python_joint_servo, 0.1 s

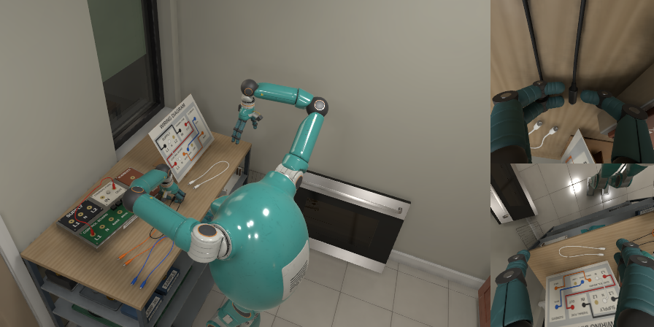R joints 6 127 26 108 -48 95 122, 318 -354 329, 0 0 -100, 0 100 0, 126, tips 0 -75 146, 12 74 147, -12 74 147. L joints 98 28 -95 78 -79 54 90, 497 -53 2, 4 -26 -96, 92 40 -7, 21, tips 0 20 130, 12 -18 129, -12 -18 130. Torso joints 479. Base. Camera -533 852 1386, 44 -63 -64, -79 -61 7
right.servo_j([0.110, 2.218, 0.447, 1.893, -0.844, 1.662, 2.128])
right.gripper.move(0.126)
right.move_thumb(0.000, -0.075, 0.146)
right.move_index(0.012, 0.074, 0.147)
right.move_middle(-0.012, 0.074, 0.147)
left.servo_j([1.713, 0.491, -1.664, 1.354, -1.378, 0.940, 1.567])
left.gripper.move(0.021)
left.move_thumb(0.000, 0.020, 0.130)
left.move_index(0.012, -0.018, 0.129)
left.move_middle(-0.012, -0.018, 0.130)
torso.move(0.479)
base.move(0.000, 0.000, 0.000)

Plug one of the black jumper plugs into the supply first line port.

right.servo_j([0.116, 2.216, 0.449, 1.890, -0.845, 1.667, 2.129])
left.servo_j([1.713, 0.487, -1.674, 1.355, -1.391, 0.935, 1.585])
left.gripper.move(0.022)
left.move_index(0.012, -0.019, 0.131)
left.move_middle(-0.012, -0.019, 0.131)
torso.move(0.478)
